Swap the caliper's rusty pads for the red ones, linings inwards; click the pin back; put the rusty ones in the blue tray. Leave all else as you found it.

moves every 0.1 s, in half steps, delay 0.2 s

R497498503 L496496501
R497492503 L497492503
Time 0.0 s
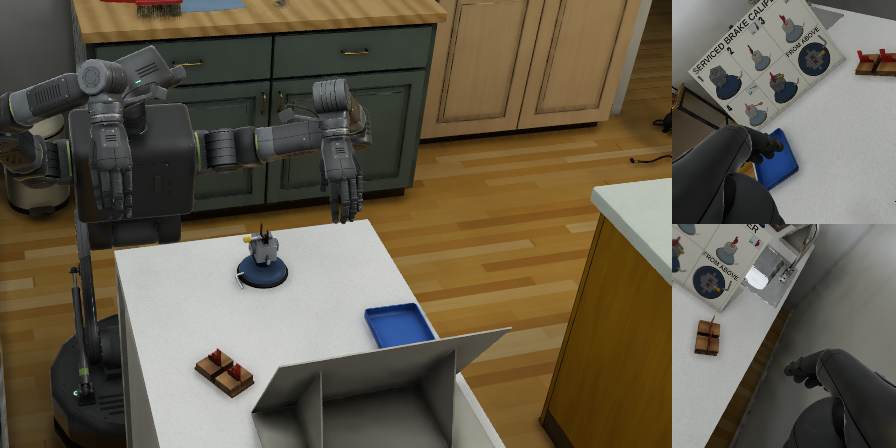C535 R418753634500600500528500404096t515488623i521606624m504606625r487607622l472604602e345745677 L520775673500600500472500596096t515512623i521394624m504394625r487393622l472396602e531776755

R495480505e504490501 L497480505e500498492
R496466507498500499500e502478501 L498466507498500499500e501490487
R496454509e503464505 L496452507e497478488
R496446507e509458510 L496444507e494468485
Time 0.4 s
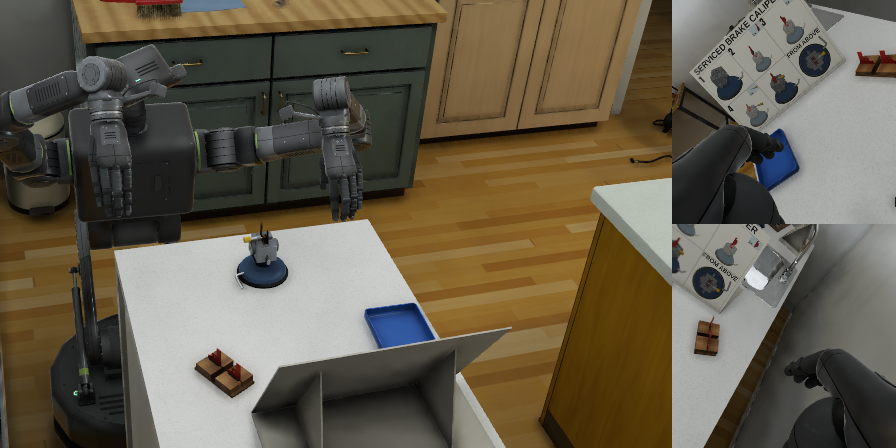C535 R418751635500600500528500404096t515488623i521606624m504606625r487607622l472604602e346744677 L520773673500600500472500596096t515512623i521394624m504394625r487393622l472396602e531776754

R497440503e515456513 L497440503e489462482
R498448500e513456511 L498448499e491462488
R498456499e507458511 L498454499e493462496
R498456500e504458509 L496456501e493462498
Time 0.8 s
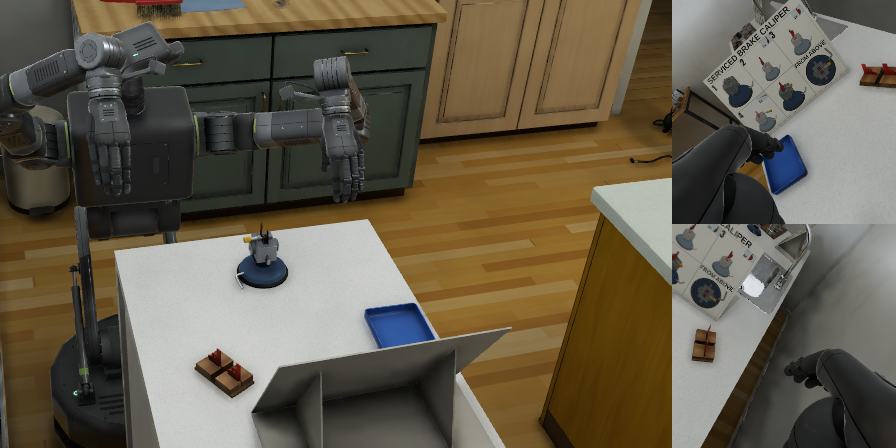C535 R418740636500600499528499404096t515488623i521606624m504606625r487607622l472604602e347736679 L520761674500600499472501596096t515512623i521394624m504394625r487393622l472396602e530770751

R496452501e509456510 L496452501e493460496
R497454503e507456511 L496454501e493462496
R498458500e506460509 L498456500e493464496
R498458499e506460509 L498456500e493464496
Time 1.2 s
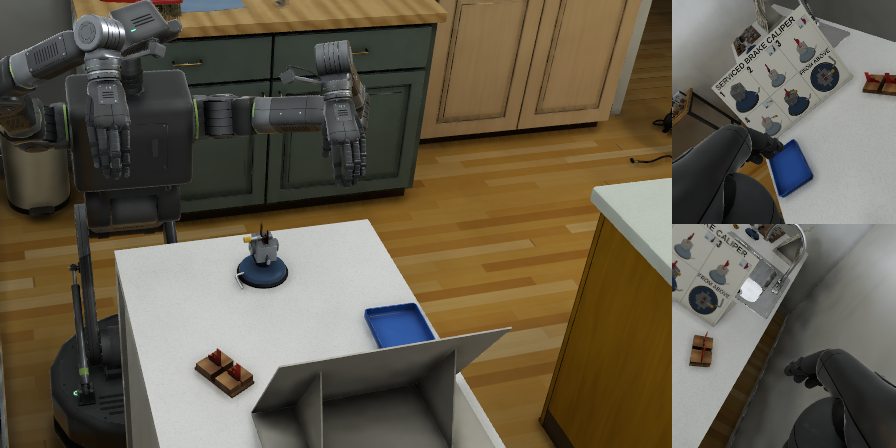C535 R418731636500600499528499404096t515488623i521606624m504606625r487607622l472604602e348727681 L520753674500600499472501596096t515512623i521394624m504394625r487393622l472396602e529761750

R498460499e506460507 L498458499e493464496
R496458499e506460507 L498458499e493464496
R498458500e508460506 L498456500e492464494
R498458500500500500500e508460506 L496458501e494468491
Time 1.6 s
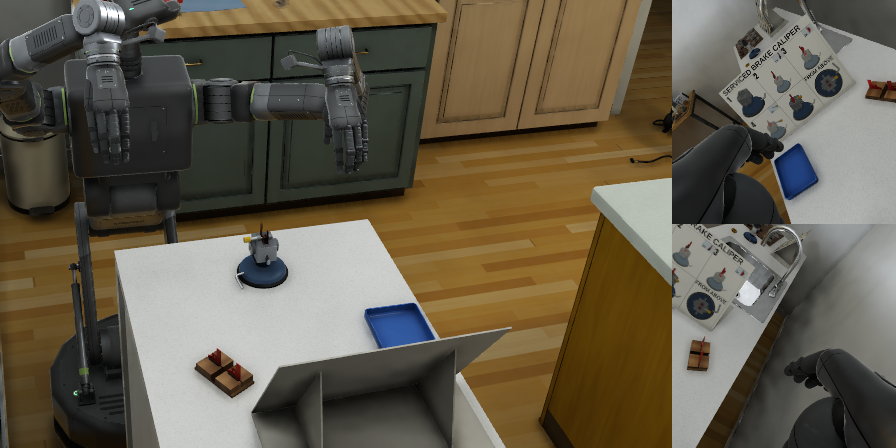C535 R418723635500600499528499404096t515488623i521606624m504606625r487607622l472604602e349719683 L520745674500600499472501596096t515512623i521394624m504394625r487393622l472396602e527754749

R498458499e508460506 L496458499500500500500e493468489
R498462499e505462503 L498462499e493470489
R498472499500500500500e498466500 L498470499e496476491
R498484499e497478497 L498484500502500500500e495492489
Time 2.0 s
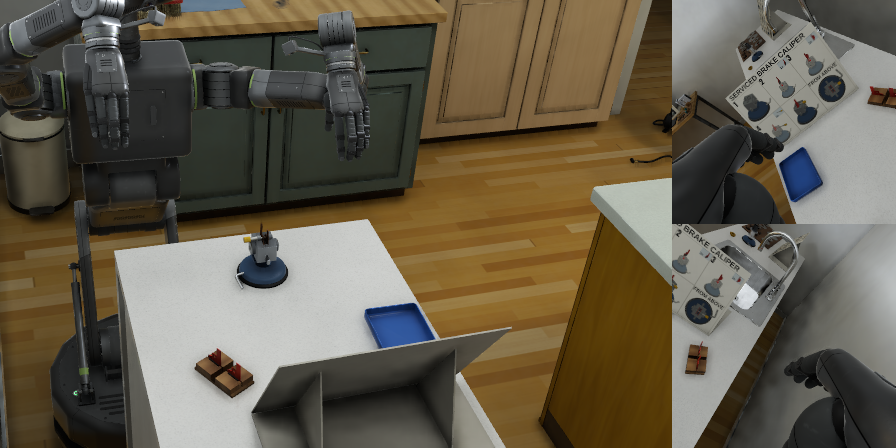C535 R418715635500600500528500404096t515488623i521606624m504606625r487607622l472604602e350711685 L520736673500600499472501596096t515512623i521394624m504394625r487393622l472396602e526747747

R496494499 Le498502492
Re502502500 Le499504494
L496496501
hold
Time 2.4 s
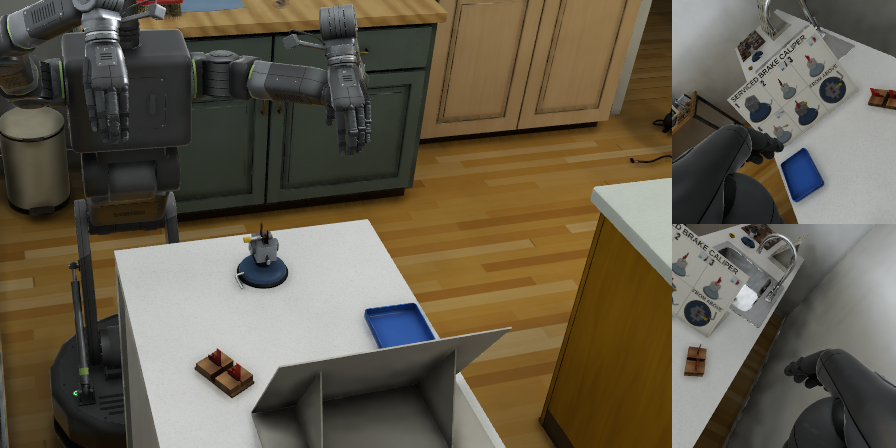C535 R418712634500600500528500404096t515488623i521606624m504606625r487607622l472604602e349706684 L520734673500600500472500596096t515512623i521394624m504394625r487393622l472396602e525745745

hold
B500501499
B499507490
B497518474
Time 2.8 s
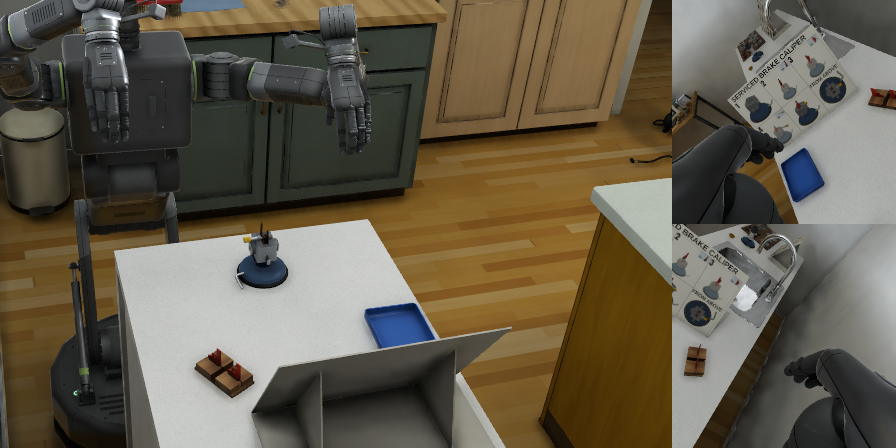C535 R418712634500600500528500404096t515488623i521606624m504606625r487607622l472604602e350706684 L520734673500600500472500596096t515512623i521394624m504394625r487393622l472396602e525745745

B495530457
B494540444
B494546436
B494547434
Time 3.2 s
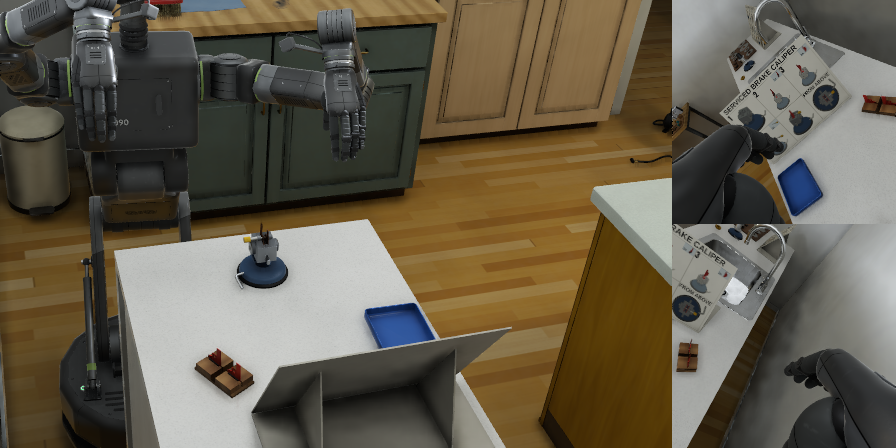C535 R413712636500600500520500402096t515488623i521606624m504606625r487607622l472604602e350706691 L518734666500600500481500598096t515512623i521394624m504394625r487393622l472396602e529745739

B494542440
B495534452
B497523467
B499510485
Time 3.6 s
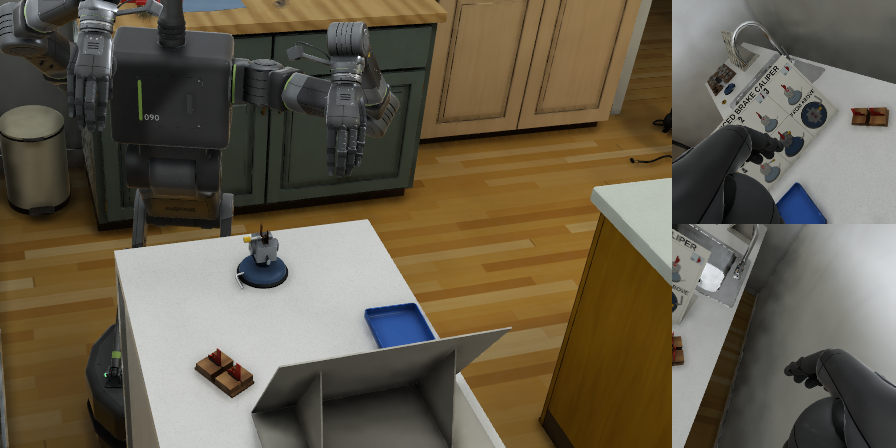C535 R410712643499600500502500400096t515488623i521606624m504606625r487607622l472604602e355706707 L518734653499600500498500600096t515512623i521394624m504394625r487393622l472396602e539745723

hold
hold
hold
hold
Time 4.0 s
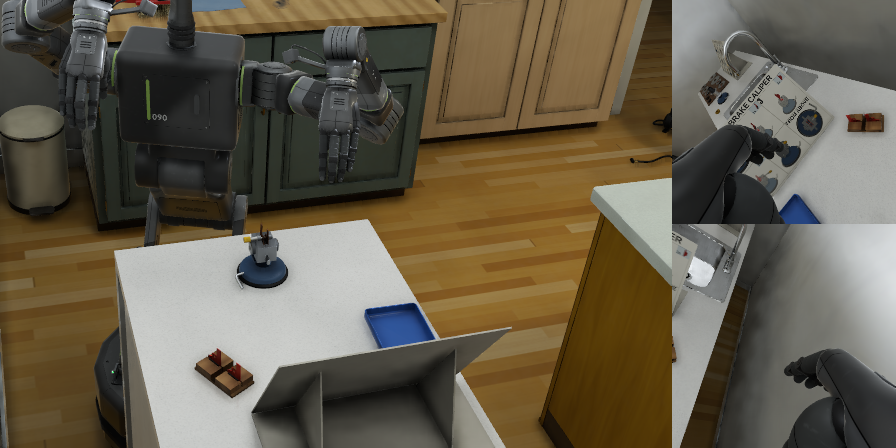C535 R406712643500600500498500400096t515488623i521606624m504606625r487607622l472604602e356706713 L515734649500600500503500600096t515512623i521394624m504394625r487393622l472396602e541744716

hold
hold
hold
hold
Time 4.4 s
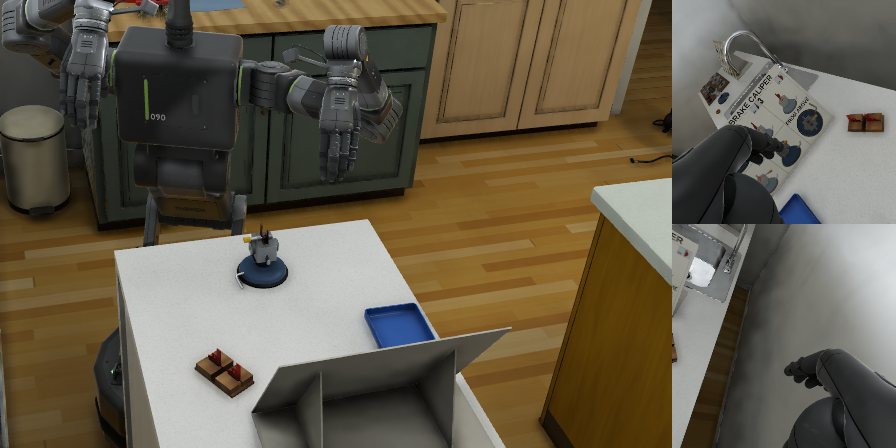C535 R407712644500600500498500400096t515488623i521606624m504606625r487607622l472604602e357706712 L516734650500600500503500600096t515512623i521394624m504394625r487393622l472396602e542745717

hold
hold
hold
Li499500500m500507500r500502500
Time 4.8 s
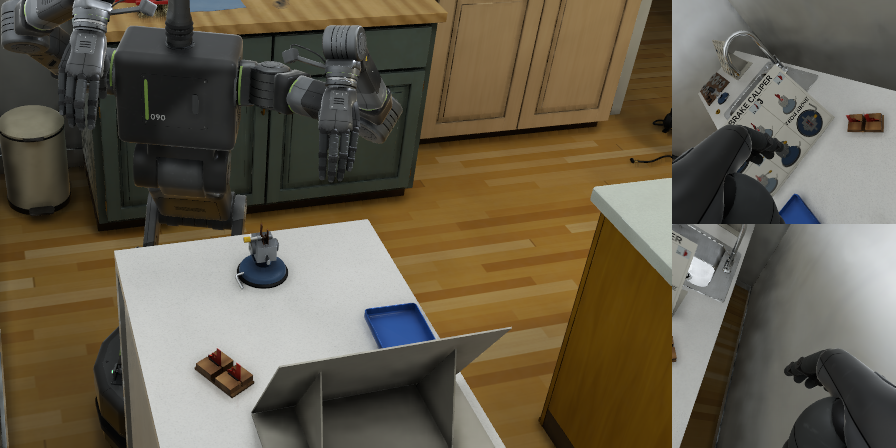C535 R406712644500600500498500400096t515488623i521606624m504606625r487607622l472604602e357706713 L515734649500600500503500600096t515512623i521394624m504394625r487393622l472396602e542745717

Li497500500m500533494r500520501l501508504
Li495500500m501556473r501552487l503537506
Li495500500m502552456r502563458l507561486
Lm502529460r502544447l506556457
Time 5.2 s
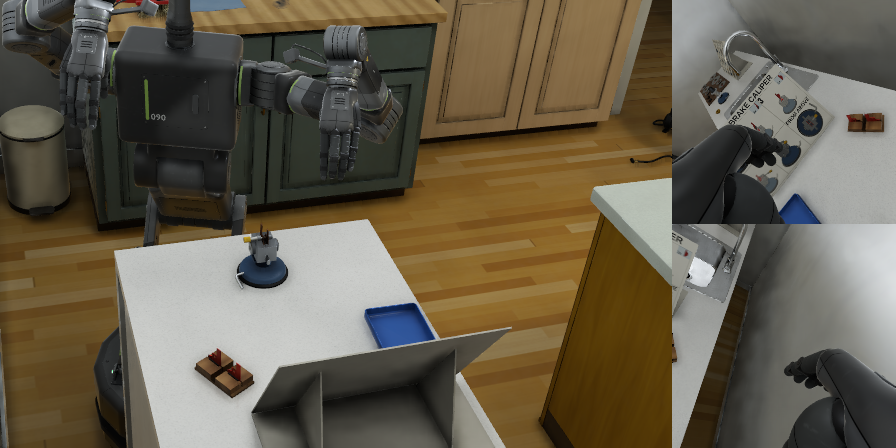C535 R407712644500600500498500400096t515488623i521606624m504606625r487607622l472604602e357706712 L516734649500600500503500600093t515512623i519394624m504415623r488405623l472400605e542745717

Lm501509477r502516459l505528452
Lm501503492r501502485l501504471
Lm500501494l500499493
Lm500500496r500500498l500500498
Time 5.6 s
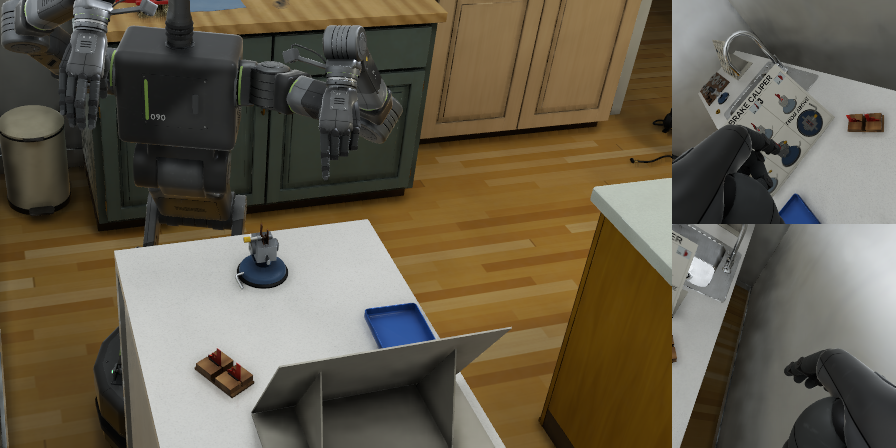C535 R406712644500600500498500400096t515488623i521606624m504606625r487607622l472604602e357706712 L516734649500600500503500600072t515512623i515395624m506456579r490460570l479462565e542745717

Lr500500498l500500498
R497498503 Lr500500498l500500498
Lr500500498
hold
Lr500499499e510488514
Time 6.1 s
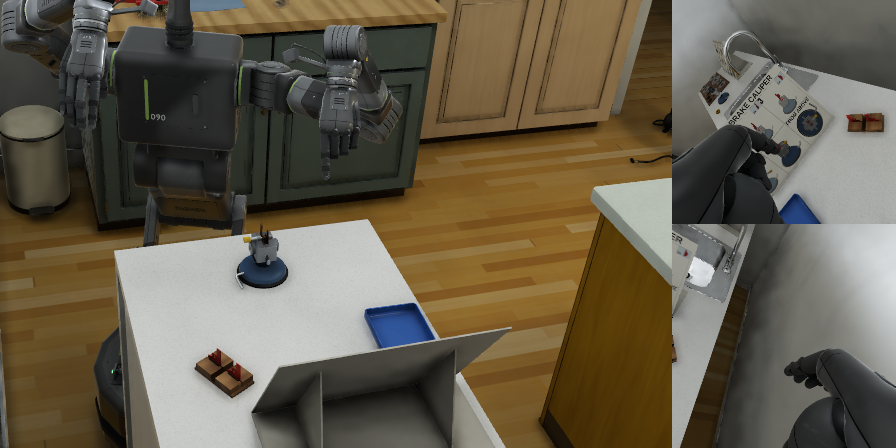C535 R407712644500600500498500400096t515488623i521606624m504606625r487607622l472604602e357706712 L516734649500600500503500600072t515512623i515395624m506457575r490461568l479461560e542745717

Le517476527
Le518470531
Le516470531
Le513470530
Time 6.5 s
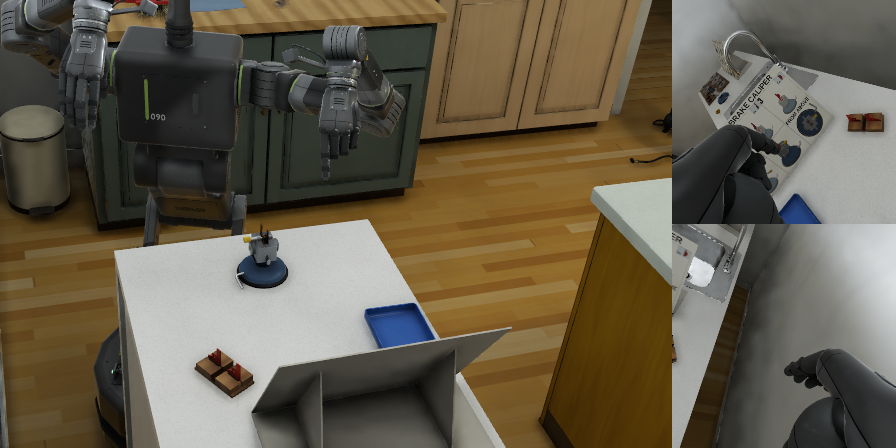C535 R406712644500600500498500400096t515488623i521606624m504606625r487607622l472604602e357706712 L516734649500600500503500600072t515512623i515395624m506457575r490460566l479461560e543742719

Le511470528
Le508470527
Le506468525
Le507472527
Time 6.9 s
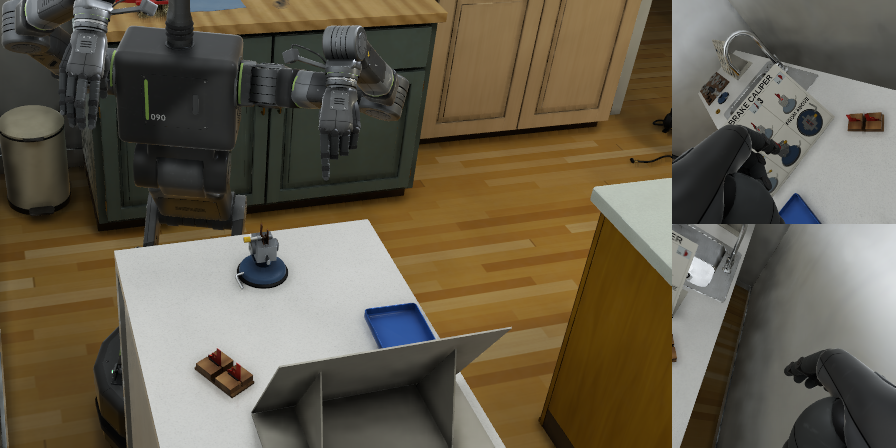C535 R406712644500600500498500400096t515488623i521606624m504606625r487607622l472604602e357706712 L516734649500600500503500600072t515512623i515395624m506457575r490460566l479461560e546736725

Le504470526
Le502468524
Le500468525
Le499474521
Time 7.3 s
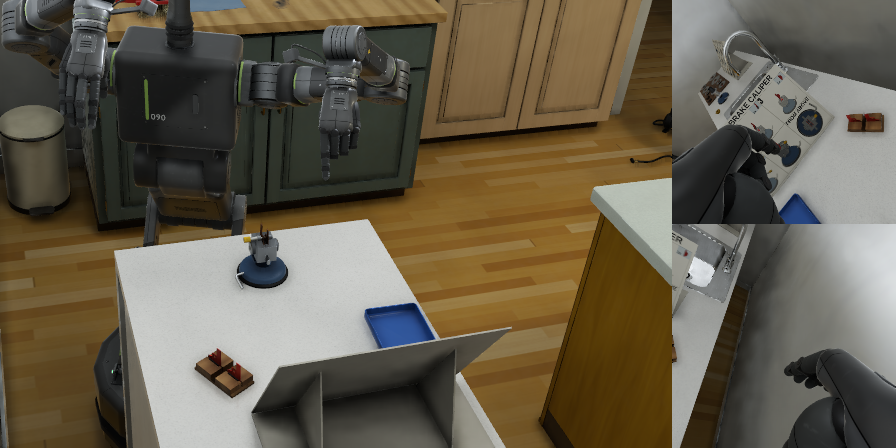C535 R407712644500600500498500400096t515488623i521606624m504606625r487607622l472604602e357706712 L516734649500600500503500600072t515512623i515395624m506457575r490460566l479461560e547730730

hold
hold
hold
hold
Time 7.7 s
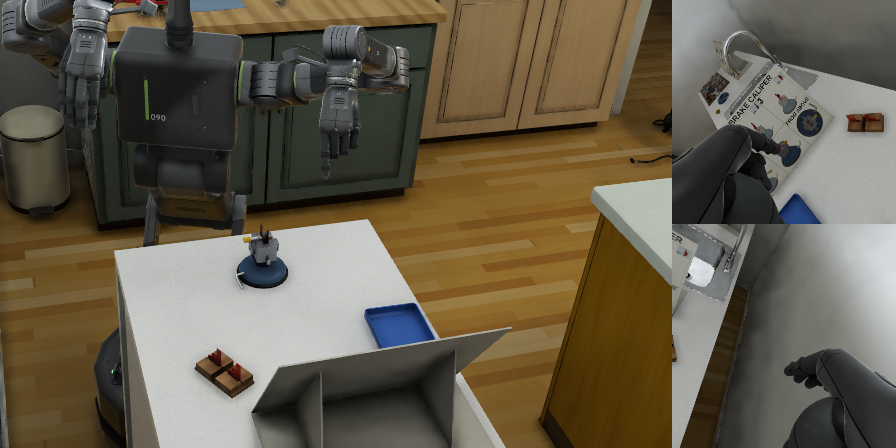C535 R406712644500600500498500400096t515488623i521606624m504606625r487607622l472604602e357706712 L516734649500600500503500600072t515512623i515395624m506457575r490460566l479461560e547725734

R513508511t500501500i500499500m500499500r500499500l500499500 Lt500499500i500505501
R529520520498498499500t500506501i500494501m500493500r500493500l500495503 Lt500494502i500512502
R550544529498494499500t500511501i500488501m500488500r500488500l500492504 Lt500489501i500517501
R564564536495492497500t500515501i500486501m500488500r500488500 Lt500485501i500514501
R573576540495490497500t500513500i500488500m500488500r500488500l501493503 Lt500488500i500512500
